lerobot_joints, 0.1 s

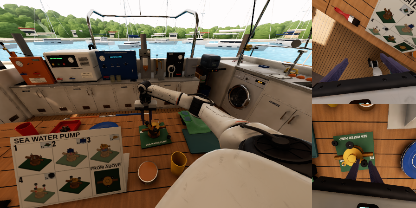R joints 63 49 -57 70 -110 96 64, 542 -401 107, 0 0 -100, 74 67 0, 35. L joints 115 49 -100 95 -72 98 -134, 469 260 310, 0 0 -100, 0 -100 0, 128. Torso joints 366. Base. Head -46 33. Camera 132 -64 596, 58 -61 -54, -72 -69 0
{"right_j1.pos": 63.4, "right_j2.pos": 48.8, "right_j3.pos": -56.7, "right_j4.pos": 70.3, "right_j5.pos": -110.3, "right_j6.pos": 95.6, "right_j7.pos": 63.5, "right_grip.pos": 27, "left_j1.pos": 115.5, "left_j2.pos": 48.6, "left_j3.pos": -100.0, "left_j4.pos": 95.1, "left_j5.pos": -72.5, "left_j6.pos": 97.8, "left_j7.pos": -133.8, "left_grip.pos": 100, "t1.pos": 366.0, "forward.pos": 0.0, "left.pos": 0.0, "turn_left.pos": 0.0, "pan.pos": -46.1, "tilt.pos": 32.7}

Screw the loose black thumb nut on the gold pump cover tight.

{"right_j1.pos": 64.6, "right_j2.pos": 49.2, "right_j3.pos": -59.0, "right_j4.pos": 70.3, "right_j5.pos": -109.0, "right_j6.pos": 94.8, "right_j7.pos": 36.9, "right_grip.pos": 27, "left_j1.pos": 115.4, "left_j2.pos": 48.6, "left_j3.pos": -100.0, "left_j4.pos": 95.0, "left_j5.pos": -72.5, "left_j6.pos": 97.8, "left_j7.pos": -133.8, "left_grip.pos": 100, "t1.pos": 366.0, "forward.pos": 0.0, "left.pos": 0.0, "turn_left.pos": 0.0, "pan.pos": -46.1, "tilt.pos": 32.7}
